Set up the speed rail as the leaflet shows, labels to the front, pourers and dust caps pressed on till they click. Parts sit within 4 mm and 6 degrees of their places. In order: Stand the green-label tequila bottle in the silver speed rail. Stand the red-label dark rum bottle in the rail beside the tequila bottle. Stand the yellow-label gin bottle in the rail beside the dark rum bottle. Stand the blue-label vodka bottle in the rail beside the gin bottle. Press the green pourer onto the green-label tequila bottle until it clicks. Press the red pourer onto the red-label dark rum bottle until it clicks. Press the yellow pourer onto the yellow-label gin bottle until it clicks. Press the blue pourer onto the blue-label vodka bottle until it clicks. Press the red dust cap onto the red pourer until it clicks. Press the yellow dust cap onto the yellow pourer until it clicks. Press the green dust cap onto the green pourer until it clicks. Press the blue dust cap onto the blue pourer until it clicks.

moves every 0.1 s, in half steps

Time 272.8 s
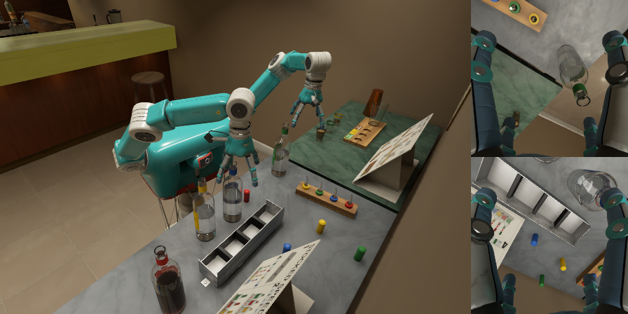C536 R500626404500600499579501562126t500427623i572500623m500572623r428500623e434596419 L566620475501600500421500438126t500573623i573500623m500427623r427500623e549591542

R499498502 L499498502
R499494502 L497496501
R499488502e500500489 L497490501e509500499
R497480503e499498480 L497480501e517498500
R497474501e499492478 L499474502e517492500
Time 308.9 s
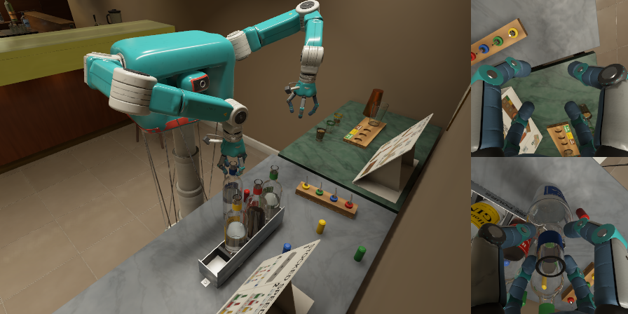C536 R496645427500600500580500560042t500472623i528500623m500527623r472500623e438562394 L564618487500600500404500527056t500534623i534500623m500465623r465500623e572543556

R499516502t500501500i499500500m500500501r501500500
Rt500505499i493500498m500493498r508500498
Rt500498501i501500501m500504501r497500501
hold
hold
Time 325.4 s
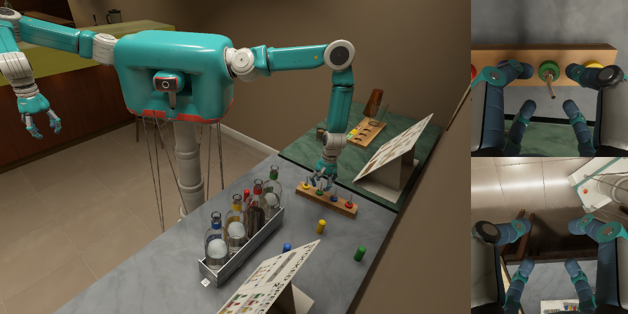C536 R338617443500600500600500497056t500465623i534500623m500535623r465500623e298547502 L588684451500600500401500483048t500531623i531500623m500469623r469500623e582560473

L502550501t500488497i483500495m500516495r517500495
L501540498t500496499i494500499m500505499r506500499
L501530503t500490497i486500495m500514495r514500495
L501518503t500505502i508500503m500493503r493500503
L501506503
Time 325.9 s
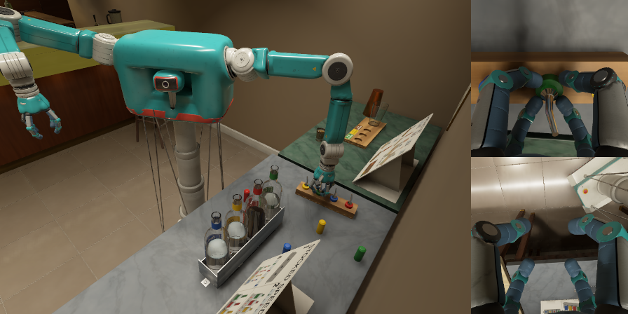C536 R338617443500600500600500497056t500465623i534500623m500535623r465500623e298547502 L588693451500600500402500483032t500524622i522500621m500478620r480500620e581569467

Li510500503m500490504r489500504
L500500500
Lr497500500
Lt500496500i496500500m500505500r505500500
L501500503t500488500i488500500m500512500r512500500
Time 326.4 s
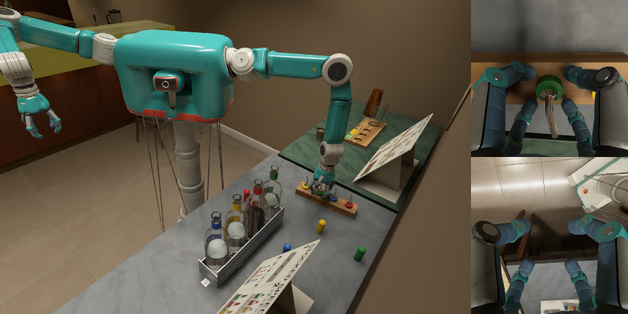C536 R338617443500600500600500497056t500465623i534500623m500535623r465500623e298547502 L588694451500600500402500483041t500527623i527500623m500473623r472500623e581570466

L501504503t500488500m500512500r512500500
L502502501t500496499i494500498m500507498r506500498
Lt500486493i480500490m500522489r521500489
Lt500478487i471500481m500532479r531500480
L500496500t500475484i467500477m500535475r535500476
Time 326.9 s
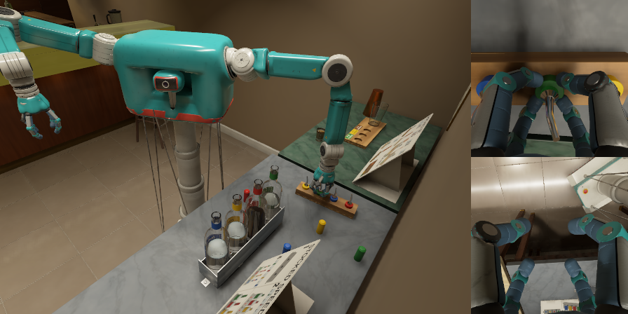C536 R338617443500600500600500497056t500465623i534500623m500535623r465500623e298547502 L589694452500600500402500483024t500518622i518500622m500481623r481500622e581570466

L500484500t500472480i463500470m500539468r539500469
L500470500i463500471
L498448499500498500500t500477485i469500478m500534476r533500477
L496426499502494501500t500480488i472500482m500530480r529500481
L488404493502484501500m500531480r530500481
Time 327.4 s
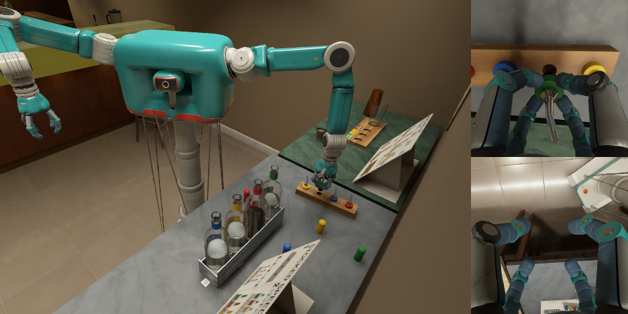C536 R338617443500600500600500497056t500465623i534500623m500535623r465500623e298547502 L588681451500600501402500479023t500518622i518500622m500481622r481500622e581561472

L476388485500470500500m500531479
L465384474500458500500t500478486i470500479m500533477r532500478
L453386466499450502500t500475483i466500475m500536472r535500473
L443392458499446502500t500472480i464500471m500539468r538500469e489464560
L436398453500444500500t500471479i462500469m500540466r539500467
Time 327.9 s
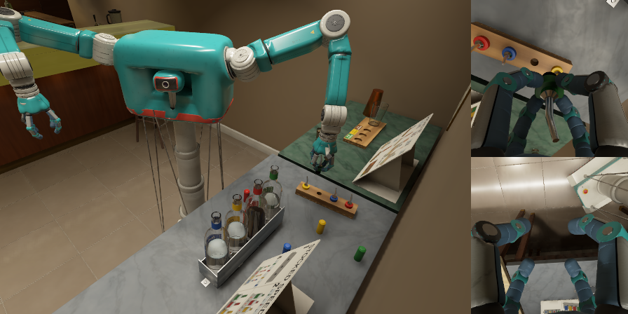C536 R338617443500600500600500497056t500465623i534500623m500535623r465500623e298547502 L576651442500600500419500441023t500518622i518500622m500481622r481500622e579544490

L429404450502444501500
L424410451502444501500t500473481i464500472m500538469r537500470
L416418450500444500500i464500471m500539468r538500470
L410422450500442500500t500477486i469500479m500534476r533500478
L403434451502444501500t500479488i472500482m500531479r530500481
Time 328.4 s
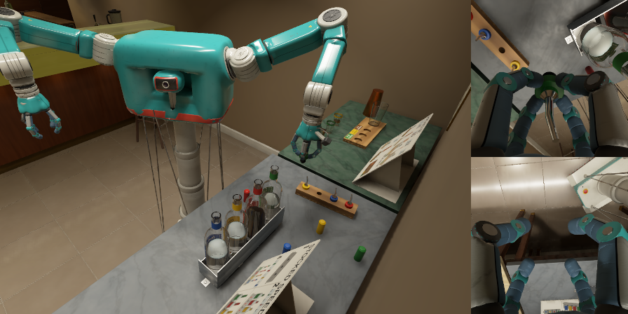C536 R338617443500600500600500497056t500465623i534500623m500535623r465500623e298547502 L554628429500600500460500408023t500518622i518500622m500481622r481500622e578543491

L398448454502444501500
L401470457500446500500r530500480
L409488464500452500500
L432500475500466500500
L457506484500478500500
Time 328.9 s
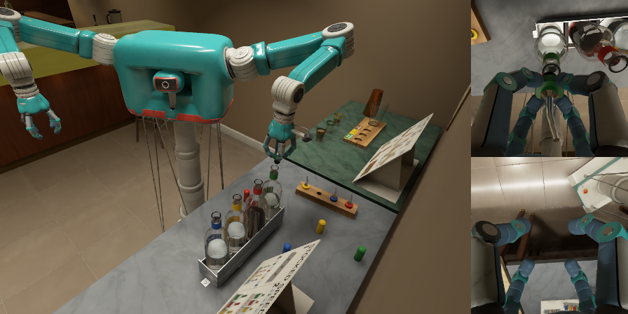C536 R338617443500600500600500497056t500465623i534500623m500535623r465500623e298547502 L531623420500600500499500400023t500518622i518500622m500481622r481500622e579550472

L479504494
hold
hold
hold
hold
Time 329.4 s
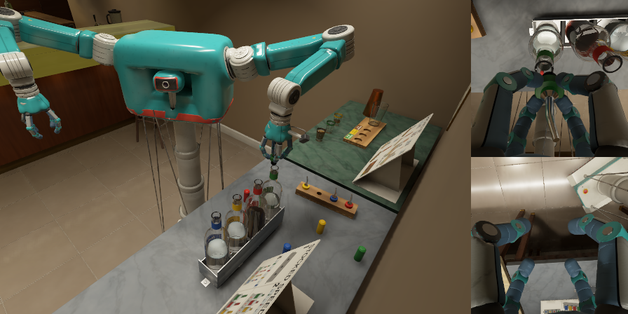C536 R338617443500600500600500497056t500465623i534500623m500535623r465500623e298547502 L529624419500600500502500400023t500518622i518500622m500481622r481500622e578551469

L502498501
hold
hold
L502498501
Lt500479488i473500483m499531480r529500481
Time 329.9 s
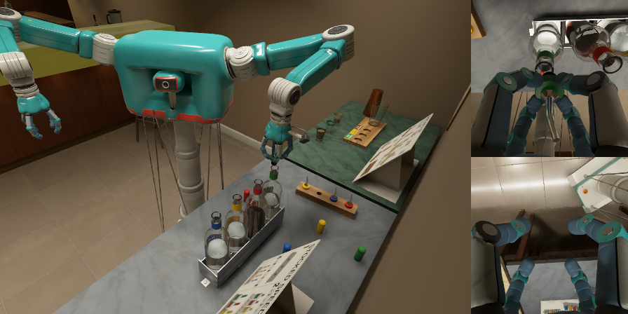C536 R338617443500600500600500497056t500465623i534500623m500535623r465500623e298547502 L530624419500600500502500400023t500518622i518500622m500481622r481500622e578551470

hold
L501498503
L506498507
L510498508
L508500507
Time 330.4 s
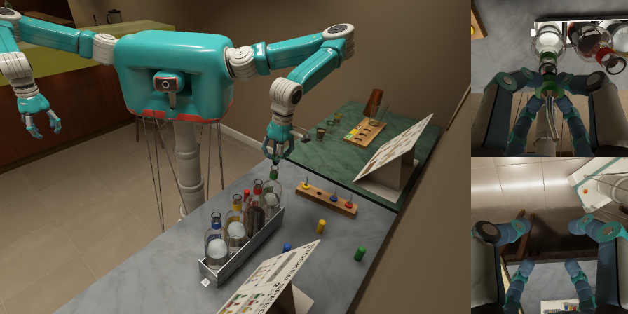C536 R338617443500600500600500497056t500465623i534500623m500535623r465500623e298547502 L531624420500600500502500400024t500518622i518500622m500481622r481500622e578550471

L502506505
L501516503
L500524500
L500526500
L501528503
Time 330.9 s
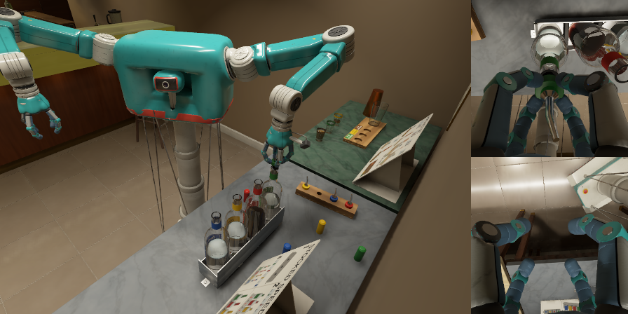C536 R338617443500600500600500497056t500465623i534500623m500535623r465500623e298547502 L531630420499600500502500400024t500518622i518500622m500481622r481500622e579552470

L501524503
L501520503
L501520503
L501522503
L504530501t500477485i468500478m500534476r533500477
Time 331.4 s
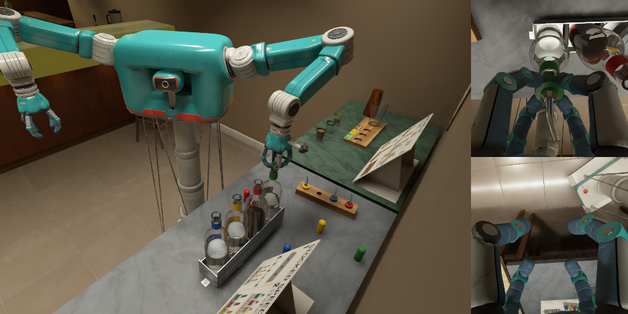C536 R337617443500600500600500497056t500465623i534500623m500535623r465500623e298547502 L531634420500600499502499400023t500518622i518500621m500481622r481500622e579553468

L504536501t500474482i465500473m500537471r536500472
Lt500471479i462500468m500540466r540500467
L504528501i461500467m500541465r540500466
L504510501t500471479
L504492501
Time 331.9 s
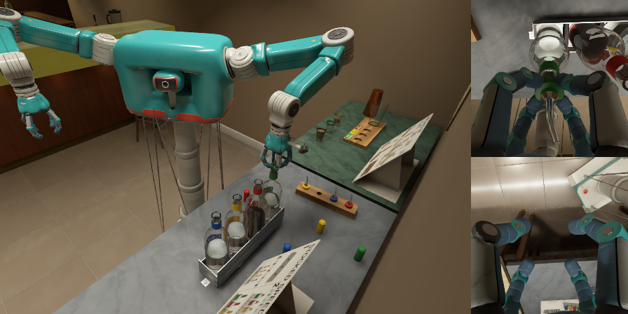C536 R337617443500600500600500497056t500465623i534500623m500535623r465500623e298548502 L531634420499600499502499400023t500517621i518500621m500481622r481500621e578553468

L504490501
hold
hold
L499492502
Lt500477485i468500477m500534476r533500477
